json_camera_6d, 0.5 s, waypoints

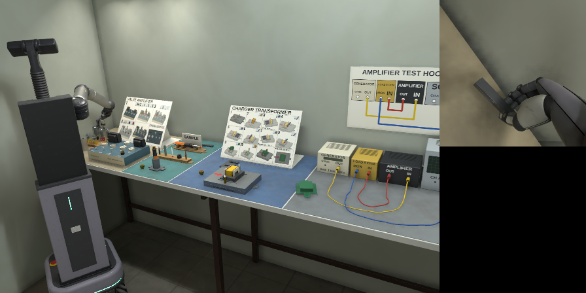R -834 -122 2570, 6 94 34, -91 -9 40, 11, tips 13 27 104, 19 51 105, 5 51 105, -8 35 47. Base. Camera 766, -6 -94 -35
{"arm": {"position": [-0.834, -0.122, 2.570], "rotation": [-0.409, 0.339, -0.847, -0.911, -0.087, 0.404], "gripper": 0.011, "thumb": [0.013, 0.027, 0.104], "index": [0.019, 0.051, 0.105], "middle": [0.005, 0.051, 0.105], "ring": [-0.008, 0.035, 0.047]}, "base": [0.000, 0.000, 0.000]}

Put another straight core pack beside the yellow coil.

{"arm": {"position": [-0.841, -0.223, 2.522], "rotation": [-0.364, 0.340, -0.867, -0.929, -0.067, 0.364], "gripper": 0.000, "thumb": [0.015, 0.045, 0.097], "index": [0.018, 0.042, 0.102], "middle": [0.004, 0.042, 0.101], "ring": [-0.008, 0.035, 0.047]}, "base": [0.000, 0.000, 0.000]}
